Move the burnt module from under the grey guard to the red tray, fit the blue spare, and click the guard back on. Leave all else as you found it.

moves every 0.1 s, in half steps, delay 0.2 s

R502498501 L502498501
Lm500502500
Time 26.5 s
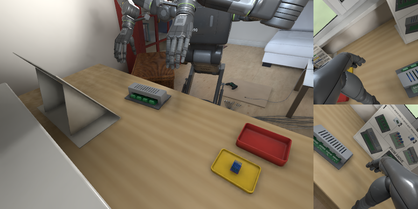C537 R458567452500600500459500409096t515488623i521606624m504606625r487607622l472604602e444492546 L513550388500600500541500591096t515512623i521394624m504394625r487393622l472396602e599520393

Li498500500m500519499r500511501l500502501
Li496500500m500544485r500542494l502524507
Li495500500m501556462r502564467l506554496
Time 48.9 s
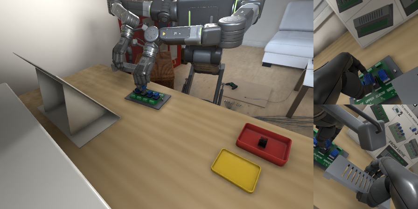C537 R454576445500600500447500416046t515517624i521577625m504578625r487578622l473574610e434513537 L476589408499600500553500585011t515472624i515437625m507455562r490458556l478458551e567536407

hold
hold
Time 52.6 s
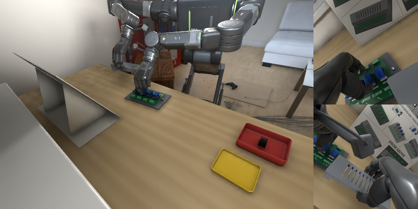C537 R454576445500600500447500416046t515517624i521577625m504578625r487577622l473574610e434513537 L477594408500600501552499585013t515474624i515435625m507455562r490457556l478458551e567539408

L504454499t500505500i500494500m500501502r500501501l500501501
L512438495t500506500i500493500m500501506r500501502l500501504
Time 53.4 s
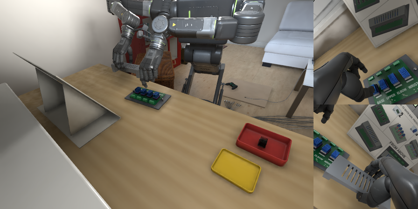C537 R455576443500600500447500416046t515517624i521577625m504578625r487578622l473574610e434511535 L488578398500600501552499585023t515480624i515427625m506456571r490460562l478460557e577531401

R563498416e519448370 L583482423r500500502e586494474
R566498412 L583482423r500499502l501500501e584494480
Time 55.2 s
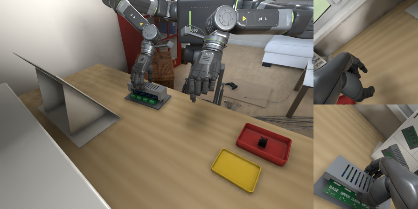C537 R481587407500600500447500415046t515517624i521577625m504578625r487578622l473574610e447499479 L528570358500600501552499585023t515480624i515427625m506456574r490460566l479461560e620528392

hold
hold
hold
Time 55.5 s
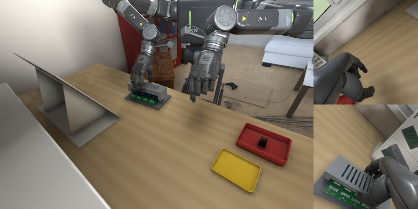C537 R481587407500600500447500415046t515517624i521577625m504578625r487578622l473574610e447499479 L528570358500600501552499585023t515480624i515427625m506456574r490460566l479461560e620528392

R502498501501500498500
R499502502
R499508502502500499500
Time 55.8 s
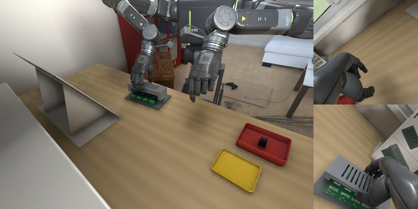C537 R481587407500600500447500415046t515517624i521577625m504578625r487578622l473574610e447499479 L528570358500600501552499585023t515480624i515427625m506456574r490460566l479461560e619528392

R499514502
R502518501
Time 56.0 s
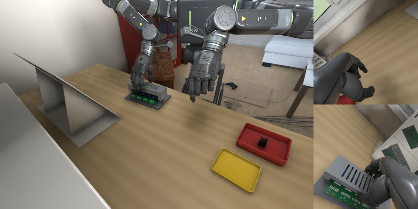C537 R481587407501600500447500415046t515517624i521577625m504578625r487578622l473574610e447500479 L528570358500600501552499585023t515480624i515427625m506456574r490460566l479461560e619528392

R501520502
R501520502
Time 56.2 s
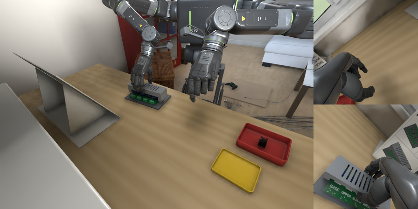C537 R481589407501600501447501415046t515517624i521577625m504578625r487578622l473574610e447500479 L528570358500600501552499585023t515480624i515427625m506456574r490460566l479461560e619528392

R501518502
R501522502t502539488r501494499l499500500
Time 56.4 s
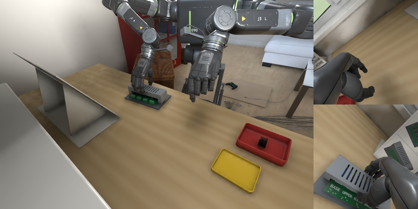C537 R480591407501600501447501415046t515517624i521577625m504578625r487578622l473574610e447502478 L528570358500600501552499585023t515480624i515427625m506456574r490460566l479461560e619528392

R501526502t502540487
R501528504t505543485i500479495
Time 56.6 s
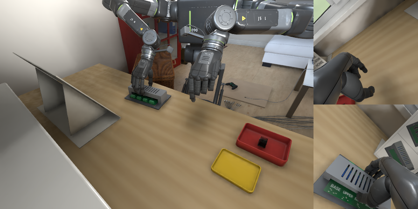C537 R481592407500600500447501415046t514516624i521577625m504577625r487577621l473574610e447502477 L528570358500600501552499585023t515480624i515427625m506456574r490460566l479461560e619528392

R501528504t505544484i500478495
R501528504t505545484m501488497
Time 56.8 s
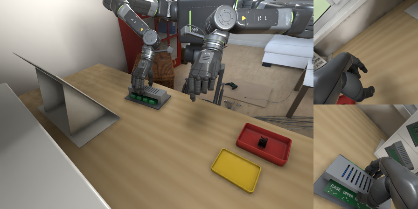C537 R480592406500600500447500415046t514516624i521576625m504577625r487577621l472574609e447503477 L528570359500600501552499585023t515480624i515427625m506456574r490460566l479461560e619528392

R501530504
Ri499477494
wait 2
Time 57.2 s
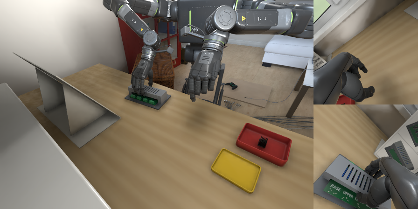C537 R480592406500600500447500415046t514516624i520576625m504577625r488577621l472574609e447503477 L528570359500600501552499585023t515480624i515427625m506456574r490460566l479461560e619528392

R501516504t505546483r500494499
R501504504
R501498502
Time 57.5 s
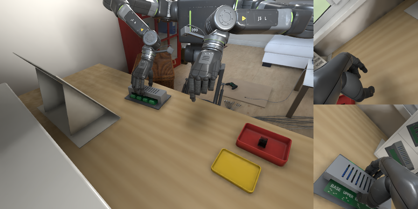C537 R480592406500600500447500415046t514516624i520576625m504577625r488577621l472574609e447503477 L528570359500600501552499585023t515480624i515427625m506456574r490460566l479461560e619528392

R503492503t505547482i500476494m500487497
hold
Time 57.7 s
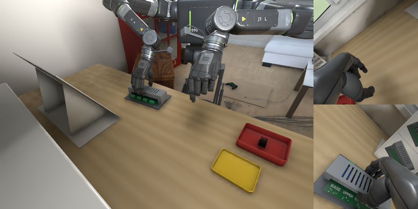C537 R480592406500600501447501415046t514516624i520576625m504577625r487577621l472574609e447502477 L528571358500600502552499585023t515480624i515427625m506456574r490460566l479461560e619528392

R503492503t505545484i500477495
Rt505544485i500478495m501488497
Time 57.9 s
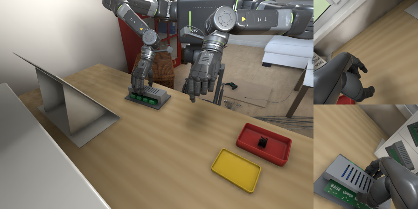C537 R480592407501600502447502415046t514516624i520577625m504577625r487577621l472574609e447502477 L528570358500600502552499585023t515480624i515427625m506456574r490460566l479461560e619528391

Rt504542486r501494499
Rt504540487i500479495r501494499
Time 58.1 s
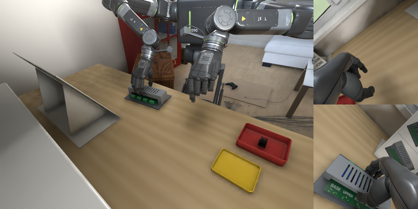C537 R481592407501600501447501415046t515517624i520577625m503578625r487578622l472574609e447502477 L528570358500600501552499585023t515480624i515427625m506456574r490460566l479461560e619528391

R501494502t501521496i500489499m500494499r500497500
R501496502t499500500i499500500m499500500r499500500
R501498502t500499500i500501500m500501500r500501500l500501500
Rt500499500i500501500m500501500r500501500l500502500
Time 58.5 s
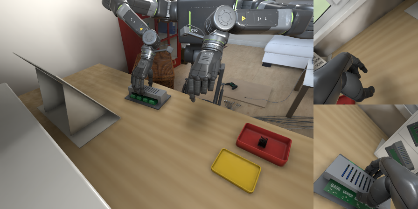C537 R480592407501600501447501415047t515516624i520578625m504578625r487578622l472574609e447502478 L528570358500600501552499585023t515480624i515427625m506456574r490460566l479461560e620528392

R501498502t500499500i500501500m500502500r500502500l500503500
R501492502t500498500i500502500m500502500r500503500l500504500
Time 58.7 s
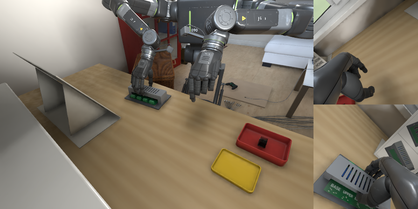C537 R481592407501600501447501415050t515514625i520579625m503579625r487579622l472574610e447502478 L528570358500600501552499585023t515480624i515427625m506456574r490460566l479461560e620528392

R502480501t500491500i500508500m500508500r500508500l501508500
R502466501t500488500i501514500m500513500r500513500l501511500
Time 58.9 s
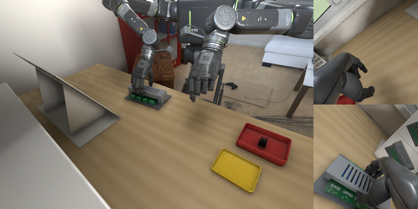C537 R481592407501600501447501415052t515514625i520580626m503581625r487580622l472576610e447502478 L528570358500600501552499585023t515480624i515427625m506456574r490460566l479461560e620528392

R498452506i501511500m501511500r500510500l500511499
R496438513i501504500m501504500r500504500l500506499
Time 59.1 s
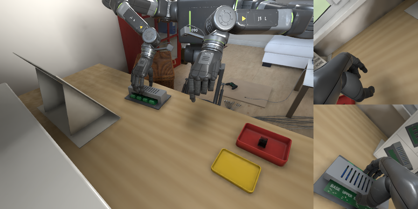C537 R481589407501600501447501415060t515509625i520585626m503585626r487585622l473582610e447501478 L528570358500600501552499585023t515480624i515427625m506456574r490460566l479461560e620528392

R493432533t501499500i500498500m500499500l499505499
R488434557m500498500
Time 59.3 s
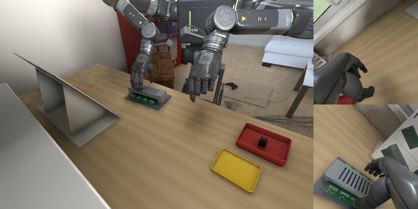C537 R480584407501600501447501415075t514503625i521593626m504593626r487592622l473589609e447498480 L528570358500600501552499585023t515480624i515427625m506456574r490460566l479461560e619528392

R482444572l500502499
R481450576
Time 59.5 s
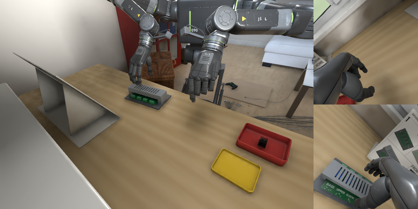C537 R480577411501600501447501415074t515502625i521591626m504592626r487592622l472592608e446494485 L528570358500600502552499585023t515480624i515427625m506456574r490460566l479461560e619528392

R484460566
R489470547
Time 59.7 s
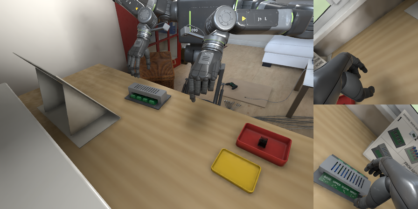C537 R477571419501600501447501415073t515503625i521591626m504591626r487592622l473590609e444491494 L528570358500600501552499585023t515480624i515427625m506456574r490460566l479461560e619528392

R494482528
R499492512
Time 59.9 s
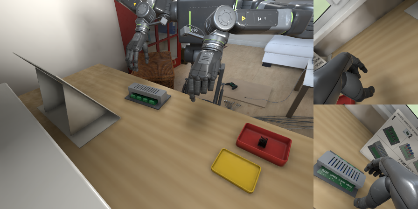C537 R476567425501600500447501415073t515503625i521591626m504591626r487592622l473589609e442490502 L528570358500600501552499585023t515480624i515427625m506456574r490460566l479461560e619528392

hold
hold
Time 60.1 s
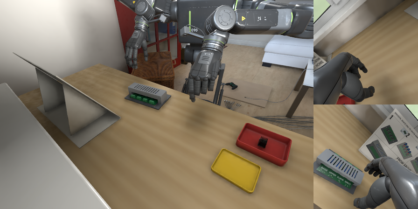C537 R475566428501600501447501415073t515503625i521591626m504591626r487592622l473589609e441490506 L528570358500600501552499585023t515480624i515427625m506456574r490460566l479461560e619528392

hold
hold
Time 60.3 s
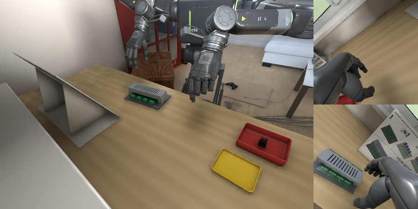C537 R475566428501600501447501415073t515503625i521591626m504591626r487592622l473589609e441490507 L528570358500600501552499585023t515480624i515427625m506456574r490460566l479461560e619528392

hold
hold
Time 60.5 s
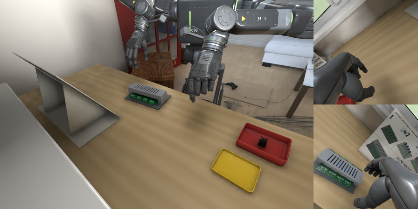C537 R475566428501600501447501415073t515503625i521591626m504591626r487592622l473589609e441490507 L528570358500600501552499585023t515480624i515427625m506456574r490460566l479461560e619528392

hold
hold
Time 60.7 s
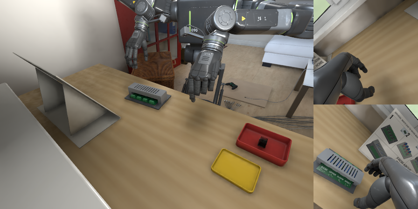C537 R475566428501600501447501415073t515503625i521591626m504591626r487592622l473589609e441490507 L528570358500600501552499585023t515480624i515427625m506456574r490460566l479461560e619528392

hold
hold
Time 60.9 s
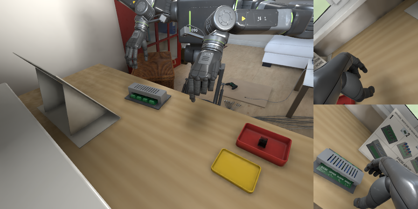C537 R475566428501600501447501415073t515503625i521591626m504591626r487592622l473589609e441490507 L528570358500600501552499585023t515480624i515427625m506456574r490460566l479461560e619528392

done
